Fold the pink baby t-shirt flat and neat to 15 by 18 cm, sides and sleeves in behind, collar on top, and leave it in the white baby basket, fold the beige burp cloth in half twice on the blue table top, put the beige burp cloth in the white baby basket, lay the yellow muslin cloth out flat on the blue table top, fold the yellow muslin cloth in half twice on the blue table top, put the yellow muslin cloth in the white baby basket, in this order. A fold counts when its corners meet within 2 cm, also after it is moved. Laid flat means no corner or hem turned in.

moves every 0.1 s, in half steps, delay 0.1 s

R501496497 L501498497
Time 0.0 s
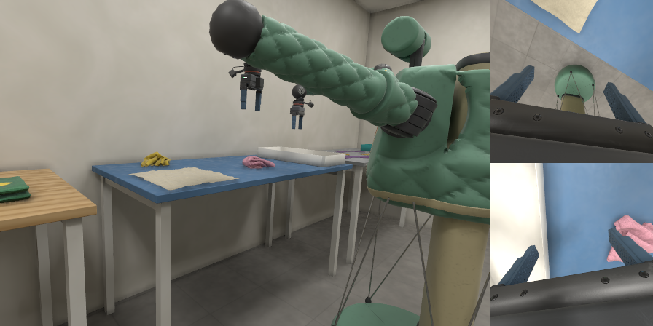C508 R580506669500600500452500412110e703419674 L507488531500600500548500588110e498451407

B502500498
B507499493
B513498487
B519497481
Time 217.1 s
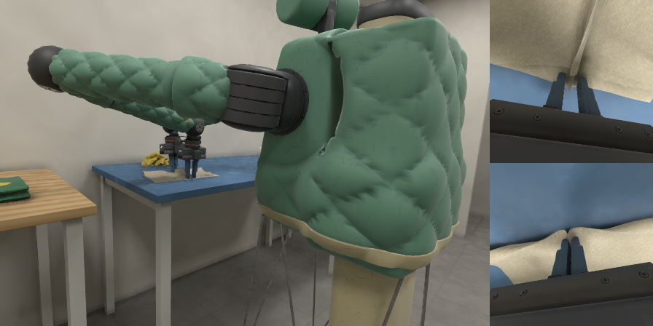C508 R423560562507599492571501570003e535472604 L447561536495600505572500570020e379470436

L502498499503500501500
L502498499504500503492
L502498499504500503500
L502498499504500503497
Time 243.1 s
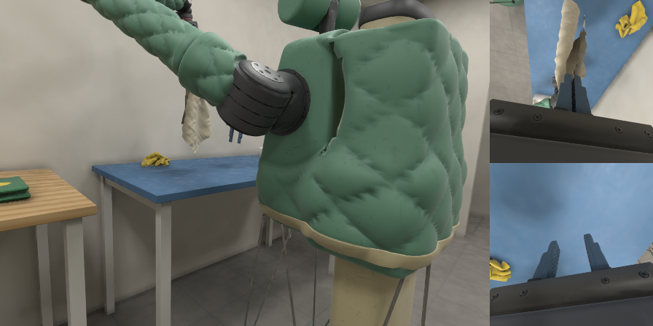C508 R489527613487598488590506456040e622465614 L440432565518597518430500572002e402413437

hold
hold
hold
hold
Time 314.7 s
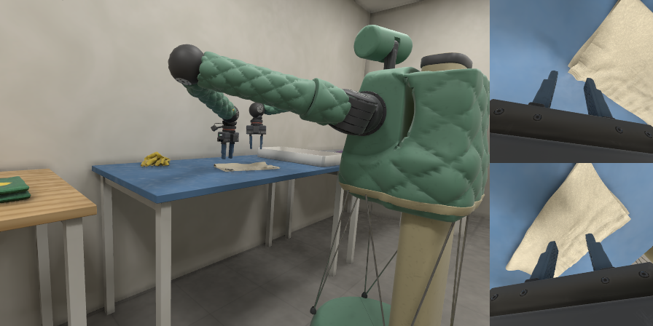C508 R513536639503599487600497500045e629457686 L481547589498600502566500575043e459458468

R440498504490472502500 L507510510500530496500
R442498503490474502500 L507510510500528496500e496510524
R447496496493476503500 L506508508500524496500
R455498488495480503500e444524476 L505506506499520498500
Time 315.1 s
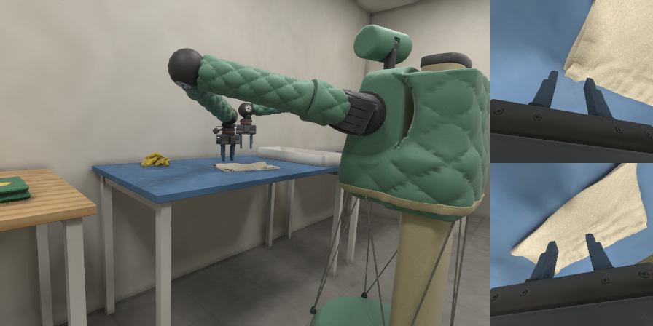C508 R501537640505598481598499518045e618464683 L482549591502600502579498561043e459460470

R461500483496482502500e443522474 L504508505500514500500
R461504479498484501500e442524472 L504506505502508499500
R458510473498486501500e438524468 L503506501
R454516469500484500500 L502508499
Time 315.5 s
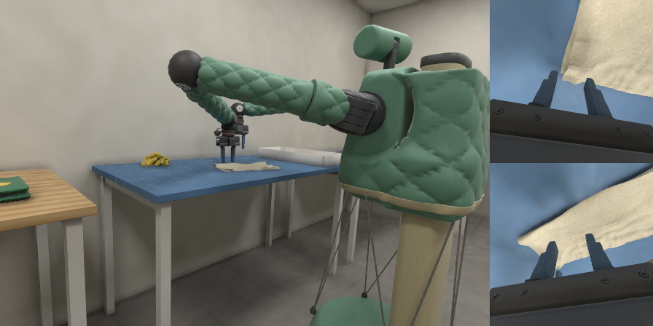C508 R491538636507598479595500531045e608466677 L482551592503600502584496553043e458461471

R453520467500484500500 L502506499
R452524465500486500497 L503506501
R454528464502486499497e431534453 L504506500
R455528466502486499500e431528449 L504506500
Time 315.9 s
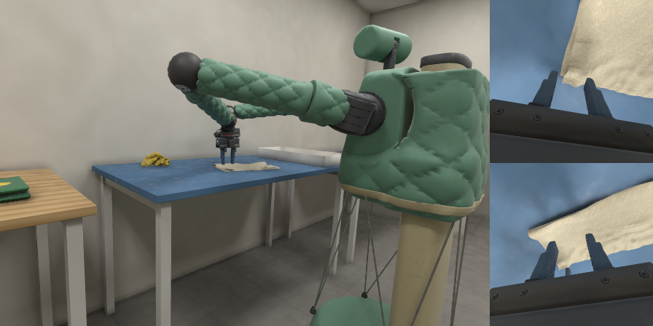C508 R479544627511597480590499543042e595471669 L482554592503600502584496554043e458462472

R458526467502488499500 L504504498
R463526469502490499500 L502504499
R470520474502490499500 L503504501
R474518479500492500500 L504504500
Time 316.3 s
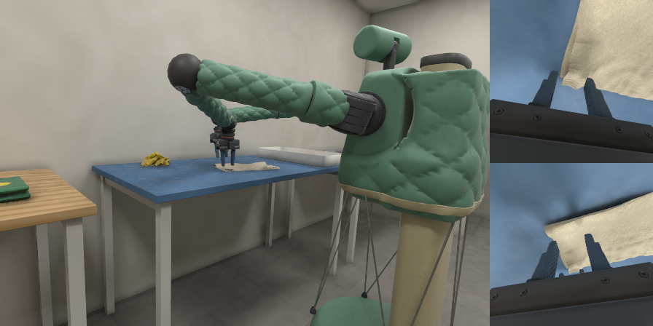C508 R471550621513597482586497550042e585476660 L482556592503600502584496554043e458463472

R482512484500494500500
R490506489 L503498501
R497500495 L503498501
Re484510485
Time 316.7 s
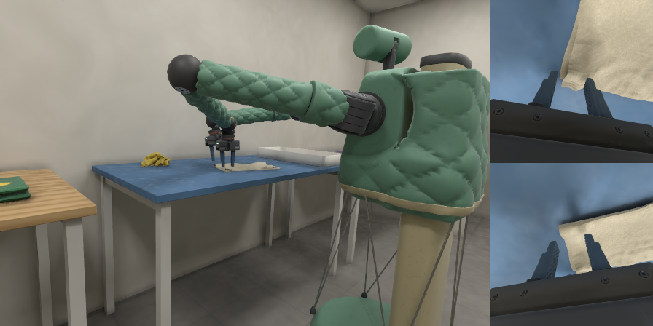C508 R467553618515597483584497553042e581478657 L482556592503600502584496554043e458463473

hold
hold
L502500499
R502498499 L504504498
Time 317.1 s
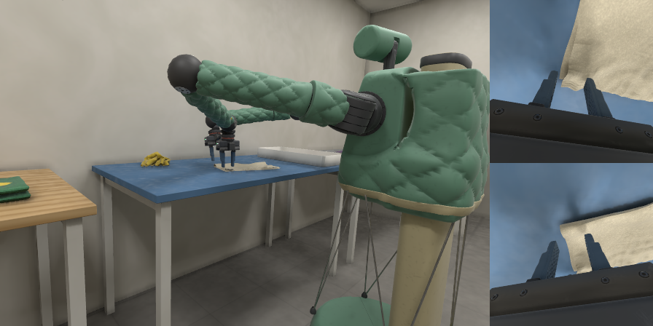C508 R467553618515597483584497553042e581477657 L482556592503600502584496554043e458463473

L505508497498502501500
L505510496
L504512498
L504510498e498508514
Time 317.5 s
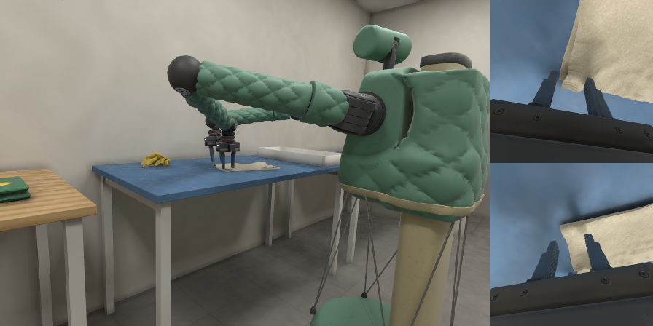C508 R466553618514597483585497553042e581477657 L483559592503600502585497553043e458465473

L502508499e498502510
L502504499e498506510
hold
L503500501500500500496
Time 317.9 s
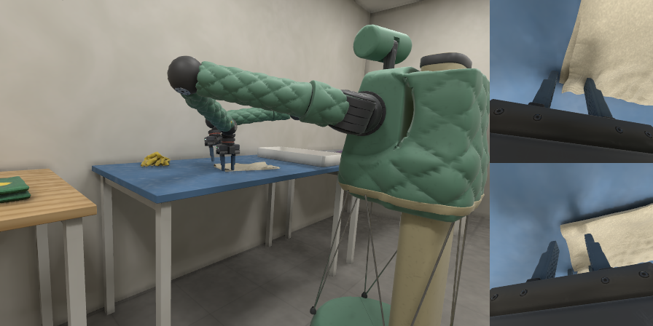C508 R466553618514597483585497553042e581477657 L483561592503600502585497553043e458464474

hold
L505498502500500500493
L507498501
L507498501500500500497
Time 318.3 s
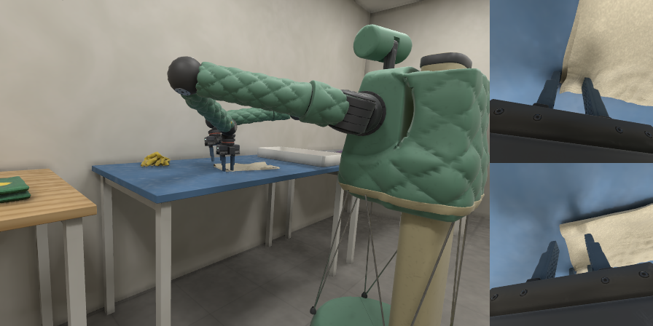C508 R466553618514597483585497553042e581477657 L483562592503600502585497553036e457465474

L505498502
L505498502502500499496
L505498502
L505496502500500500497
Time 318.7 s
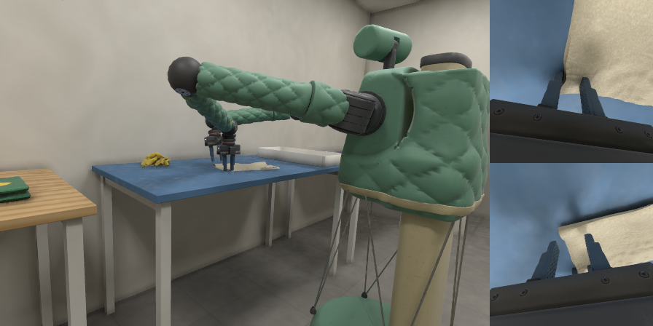C508 R466553618514597483585497553042e581477657 L484562592504600502585496553029e457465474

L508496503
L506498504500500500497
L505498502
L504496500502500499500
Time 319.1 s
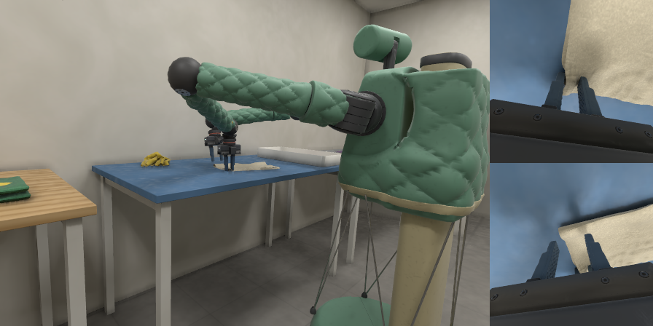C508 R466553618514597483585497553042e581477657 L484561593504600502585496553023e457465475

L504498500
hold
hold
L505496502498500501495
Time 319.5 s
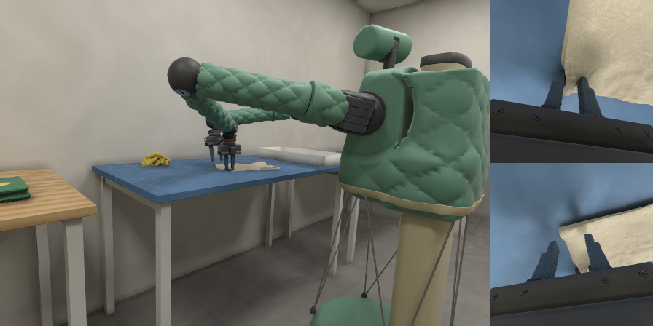C508 R466553618514597483585497553042e581477657 L485562593504600503585495553022e457465474

L508496503499500503490
L508496503499500503500
L505496502499498503494
L506496504499498503500
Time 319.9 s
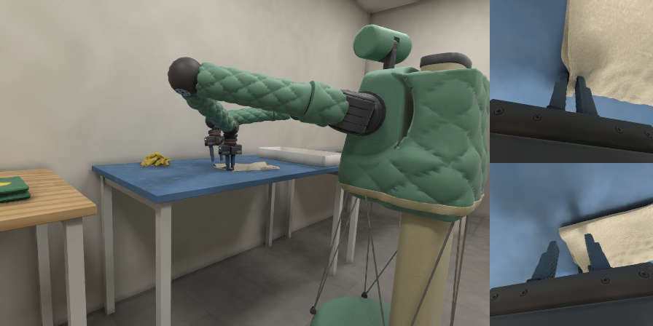C508 R466553618514597483585497553042e581477657 L486561593503600502585496553013e457464476

L508496503497500504494
L508494503497500504494
L505492502497500504494
L504494500499500503494
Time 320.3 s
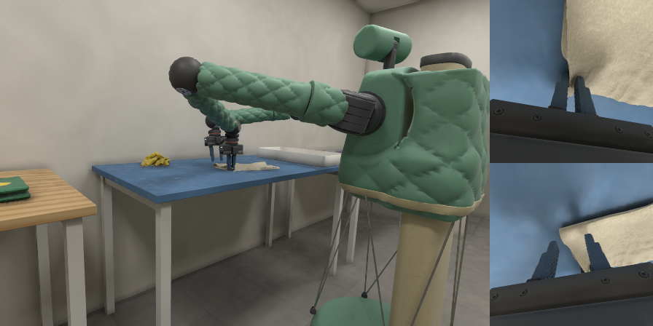C508 R466553618514597483585497553042e581477657 L487561594501600501584499553011e458463479

L504496500501500502494
R504496498503500501500 L503496501504500503500
R504498498504500503500 L503496501506500504500
R503500501504500505500 L504496498512500507500
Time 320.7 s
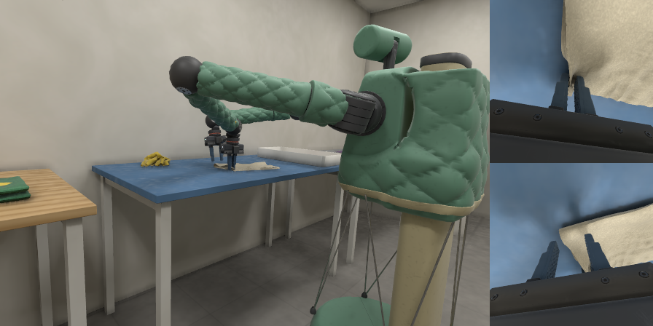C508 R466553618514598484585497553042e581477657 L487561594499600502585500553011e458463478

R503500501508500507500 L504494498516500510500
R504500498511500508500 L502494499516500510500
R504500498511500508500 L503494501516500510500e499504485
R503502501511498508500 L503496501513500509500
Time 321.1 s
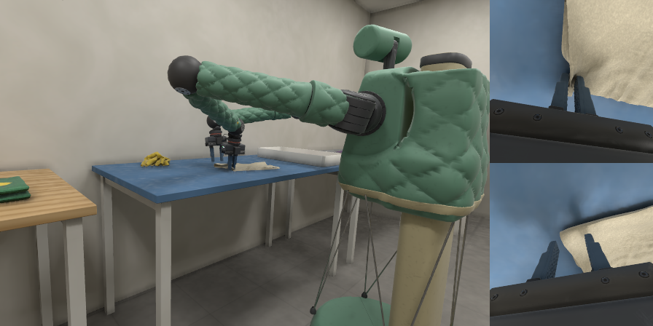C508 R467554618509599490585498553042e582475658 L487560594492599513585500553011e458464472

R503502501510500506500 L503496501510500506500
R504504500510500506500
R504504498510500506500e491500491
R505502497508500503500
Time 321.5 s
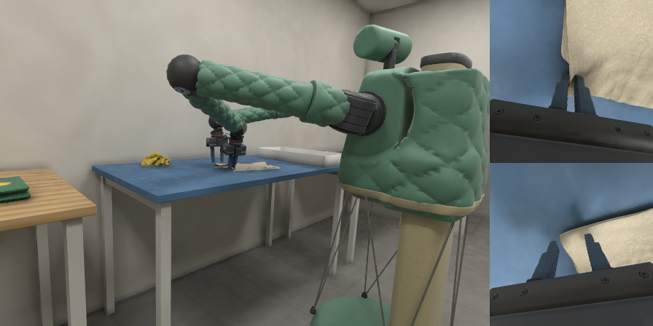C508 R467555618504600498585498553042e583472658 L487560594488597519585500553011e458464470

R505502497505500502500
R504500498504500503500
hold
hold
